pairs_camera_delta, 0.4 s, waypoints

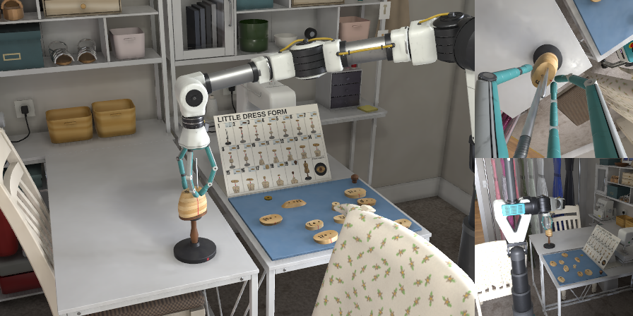R -114 99 1632, 3 92 38, 67 27 -70, 37, tips 0 -58 199, 7 4 199, -8 4 199. Base. Camera 1698, -1 -92 -39

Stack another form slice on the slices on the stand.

position x=+6 y=-145 z=-60 rotation rx=+0.9 ry=+0.2 rz=+0.8 grip=-1 thumb thumb_x=+0 thumb_y=+0 thumb_z=+0 index index_x=+0 index_y=+0 index_z=+0 middle middle_x=+1 middle_y=+0 middle_z=+1 | base forward=+0 left=+0 turn_left=+0.0
